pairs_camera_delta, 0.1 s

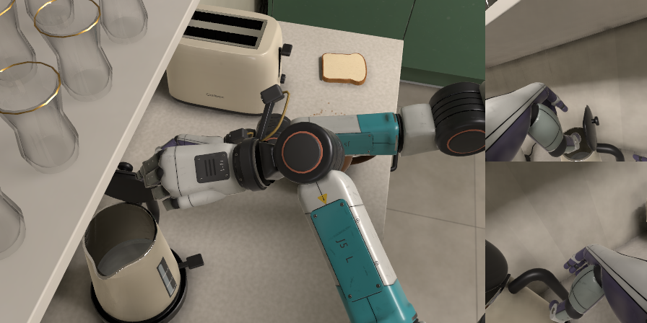R -147 34 964, -67 74 -4, -67 -59 46, 64, tips 15 8 122, 21 86 123, 4 87 123, -12 88 120, -28 88 105. L -109 17 722, -50 18 85, 86 -4 52, 25, tips 15 -17 122, 15 -78 123, 7 -36 87, -8 -31 78, -18 -32 70. Camera 1846, 0 -60 -80

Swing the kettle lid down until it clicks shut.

R: position x=-16 y=+13 z=-2 rotation rx=+1.0 ry=+0.8 rz=-0.6 grip=-18 thumb thumb_x=+0 thumb_y=+10 thumb_z=+0 index index_x=+0 index_y=-11 index_z=+0 middle middle_x=+0 middle_y=-11 middle_z=+0 ring ring_x=+0 ring_y=-10 ring_z=+0 little little_x=+0 little_y=-10 little_z=+2 | L: position x=-10 y=-7 z=+14 rotation rx=-5.9 ry=+2.1 rz=+1.1 grip=+1 thumb thumb_x=+0 thumb_y=+1 thumb_z=+0 index index_x=+0 index_y=+0 index_z=+0 middle middle_x=-1 middle_y=+0 middle_z=+0 ring ring_x=+0 ring_y=+0 ring_z=+0 little little_x=+1 little_y=+0 little_z=+0
